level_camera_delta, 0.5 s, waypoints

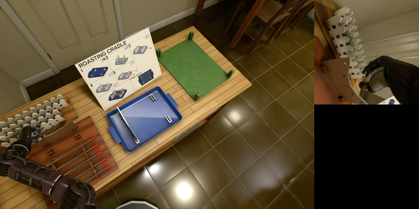R -466 769 199, 34 83 43, -66 -11 74, 19, tips 12 24 105, 20 55 105, 6 55 106, -9 34 55, -18 32 50. Base. Camera 1695, 6 91 42, 100 -6 0

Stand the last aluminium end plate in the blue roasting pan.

R495505497500502499501t500500500i500501500m500500500r500500500l501500499 B500500500
